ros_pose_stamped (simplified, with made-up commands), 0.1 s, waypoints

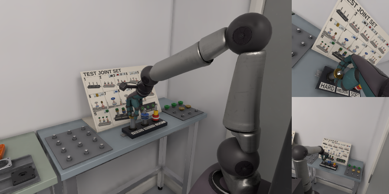R 517 -23 73, 0 0 -100, 94 -35 0, 29, tips 15 24 124, 24 69 125, 6 68 125, -10 43 56, -22 42 51. Base. Camera -28 547 428, 61 -73 -32, -76 -64 3
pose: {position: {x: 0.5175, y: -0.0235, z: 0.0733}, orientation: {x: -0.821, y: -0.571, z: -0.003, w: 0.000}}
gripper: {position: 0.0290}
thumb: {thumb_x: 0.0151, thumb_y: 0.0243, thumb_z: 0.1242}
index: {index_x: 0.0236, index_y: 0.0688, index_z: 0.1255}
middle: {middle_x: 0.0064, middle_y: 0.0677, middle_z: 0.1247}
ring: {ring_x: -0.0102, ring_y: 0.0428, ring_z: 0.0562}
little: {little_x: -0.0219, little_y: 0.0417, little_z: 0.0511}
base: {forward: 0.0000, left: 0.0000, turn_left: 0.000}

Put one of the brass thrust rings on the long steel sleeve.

pose: {position: {x: 0.5175, y: -0.0235, z: 0.0734}, orientation: {x: -0.825, y: -0.566, z: -0.001, w: -0.001}}
gripper: {position: 0.0338}
thumb: {thumb_x: 0.0151, thumb_y: 0.0208, thumb_z: 0.1244}
index: {index_x: 0.0240, index_y: 0.0720, index_z: 0.1255}
middle: {middle_x: 0.0064, middle_y: 0.0708, middle_z: 0.1248}
ring: {ring_x: -0.0102, ring_y: 0.0428, ring_z: 0.0553}
little: {little_x: -0.0214, little_y: 0.0411, little_z: 0.0519}
base: {forward: 0.0000, left: -0.0003, turn_left: 0.000}
